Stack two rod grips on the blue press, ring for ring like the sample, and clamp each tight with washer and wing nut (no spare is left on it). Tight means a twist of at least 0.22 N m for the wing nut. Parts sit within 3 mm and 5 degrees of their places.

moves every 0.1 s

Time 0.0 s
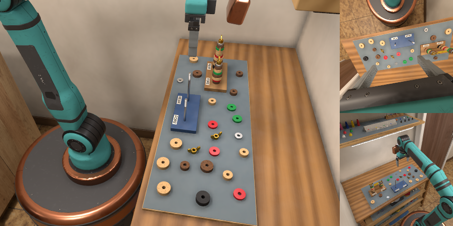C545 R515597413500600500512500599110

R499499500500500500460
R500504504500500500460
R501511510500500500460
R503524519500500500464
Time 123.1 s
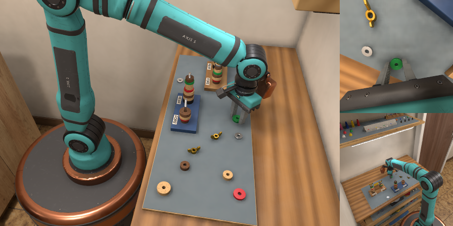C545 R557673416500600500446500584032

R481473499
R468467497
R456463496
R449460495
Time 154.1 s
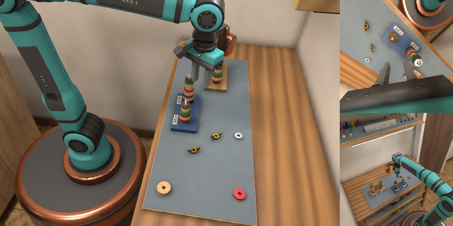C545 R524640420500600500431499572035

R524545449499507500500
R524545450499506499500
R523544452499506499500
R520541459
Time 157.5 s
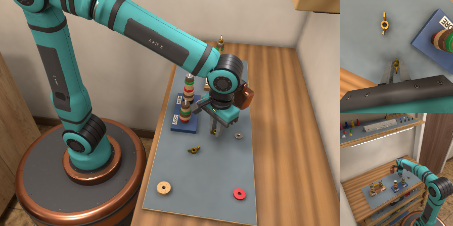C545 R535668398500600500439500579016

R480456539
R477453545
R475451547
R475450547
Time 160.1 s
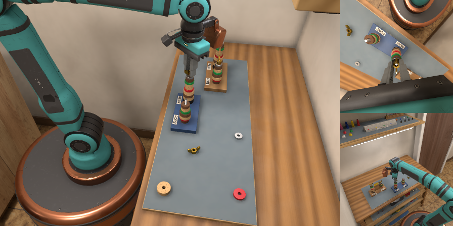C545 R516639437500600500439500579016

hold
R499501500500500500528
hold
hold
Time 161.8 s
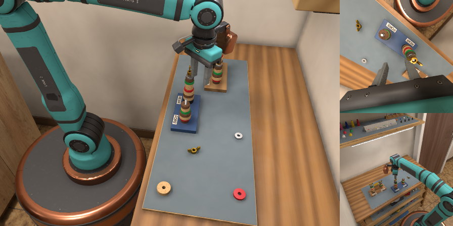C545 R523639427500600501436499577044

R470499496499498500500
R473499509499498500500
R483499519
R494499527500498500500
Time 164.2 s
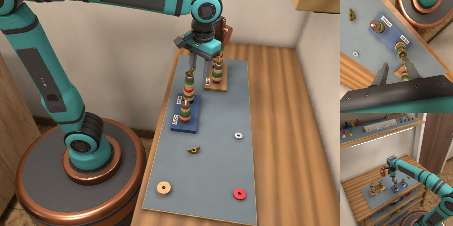C545 R524640437500600500428500569045

R509499477
R497499472500498499500
R485499472
R475499478500498499500
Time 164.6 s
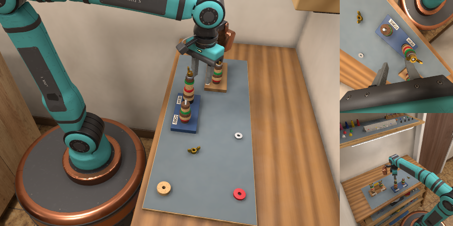C545 R524640429500600501427500568044

R471499488
R472499501499498500500
R478499513
R488499523500498501500
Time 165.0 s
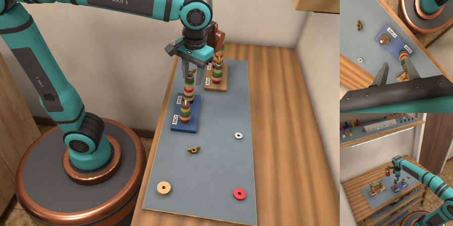C545 R517640429501600500426501567044

R499499529500498501500
R512499530
R521499524500498500500
R527499514
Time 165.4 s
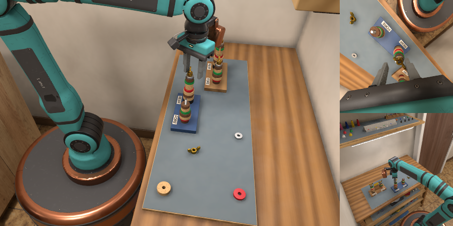C545 R520640437500600499424500566044

R527499502501498500500
R522499488
R512500478501498500500
R501499472
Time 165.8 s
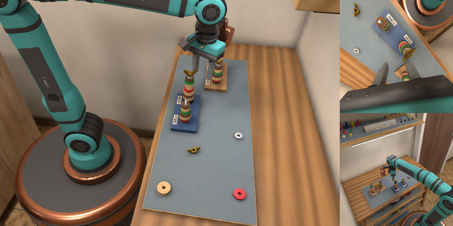C545 R526640434499600500423499564045

R489499471500498499500
R478499476
R472499485499498499500
R471499497499498500500
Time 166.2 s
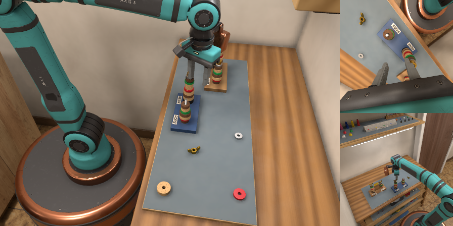C545 R521640427500600500422500563044

R475499510
R485499521
R496499527
R509499528
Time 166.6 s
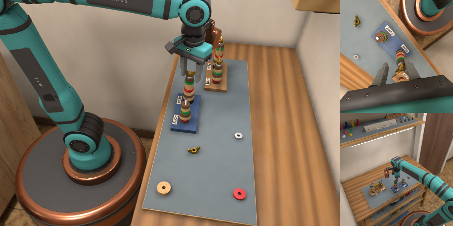C545 R516640432500600499422500562044

R511500523
R501500513
R491499505
R487498500
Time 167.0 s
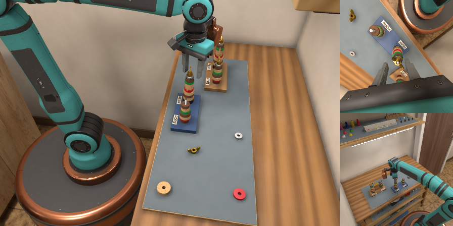C545 R517640437500600500421500562044

hold
hold
hold
hold
R499499500500500500460
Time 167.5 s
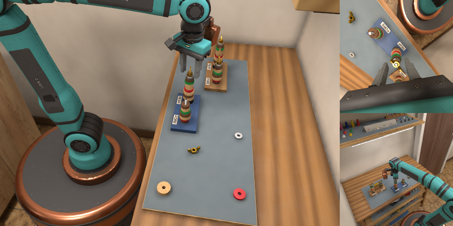C545 R516640437500600500422500562044

R499499500500500500460
R499499500500500500466
hold
R499499500500501500500
R499499500500510500500
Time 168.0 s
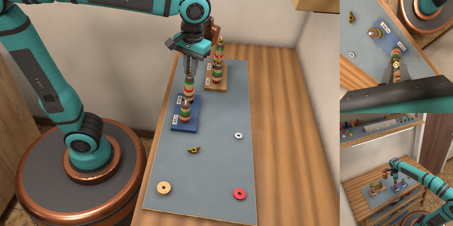C545 R516640437500600500422500562016

R499499500500521500500
R499499500500530500500
R499499500500535500500
R499499500500537500500
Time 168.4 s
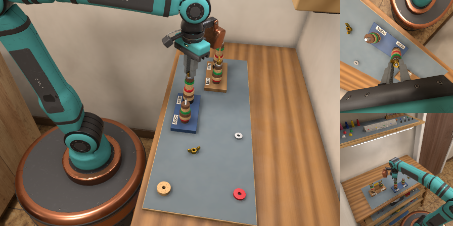C545 R516640437500600500440500580016

R499499500500538500500
R499499500500538500500
R499499500500537500500
R499499500500537500500
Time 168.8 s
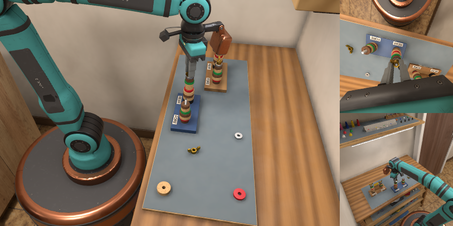C545 R516640437500600500476500597016

R499499500500537500500
R499499500500537500500
R499499500500538499500
R499499500500538499500
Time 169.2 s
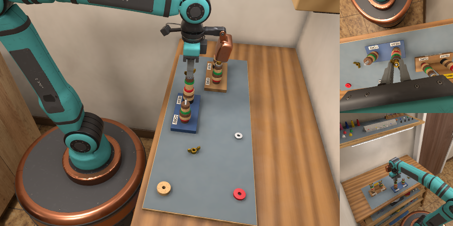C545 R516640437500600500515500599016

R499499500500537500500
R499499500500531500500
R499499500500524500500
R499499500500518500500
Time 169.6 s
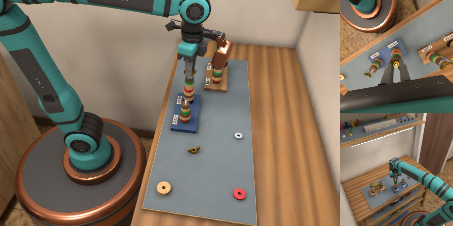C545 R516640437500600500548500588016

R499499500500497500500
hold
hold
hold
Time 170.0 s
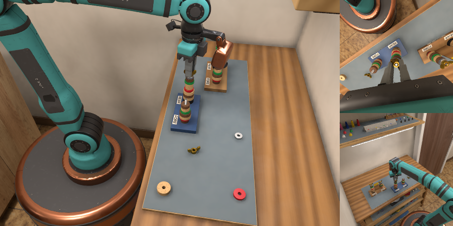C545 R516640437500600500546500589016

hold
R499499500500505500500
R499499500500510500500
R499499500500511500500
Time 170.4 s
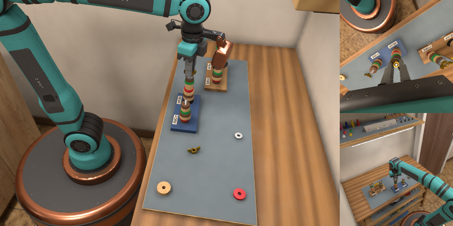C545 R516640437500600500548500588016

hold
hold
hold
hold
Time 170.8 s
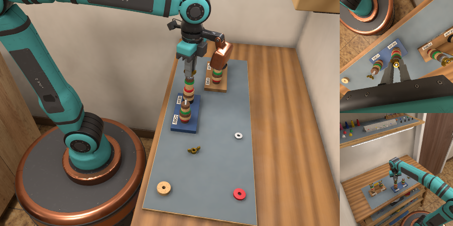C545 R516640437500600500553500585016

R499499500500501500528
hold
hold
hold
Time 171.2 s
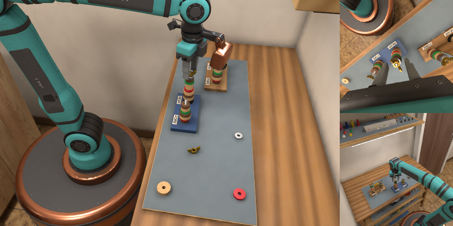C545 R516640437500600500554500584044

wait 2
R499490500500501499500
R501481499
R507476492500498499500
R516480483500493500500
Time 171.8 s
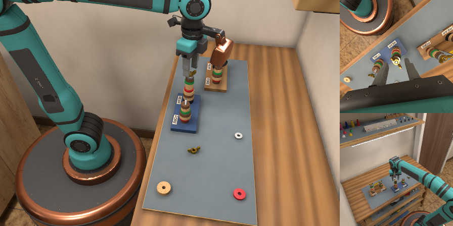C545 R516636436501600500554500584044

R527496472500487500500
R535513464500483500493
R539526460500479500500
R540532458499478500500
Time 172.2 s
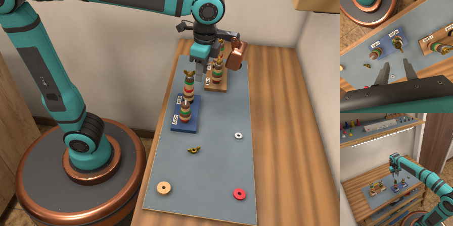C545 R526637427500600501540499592037

R539533458499476500500
R539533459499476499500
R539533459500476499500
R540533458500476499500
